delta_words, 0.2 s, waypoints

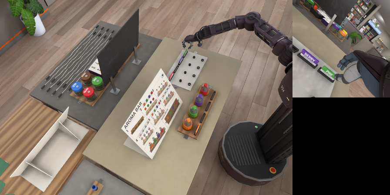R 205 1123 1153, -12 99 6, -87 -13 48, 18, tips 12 24 105, 20 55 105, 5 55 105, -8 34 55, -18 33 50. Base. Camera 1201, -7 83 55, 100 8 0

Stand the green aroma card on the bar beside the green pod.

R down 14 away 6 tipaway 0 open 1t500500500i500500501m500500500l501500499 B500499500
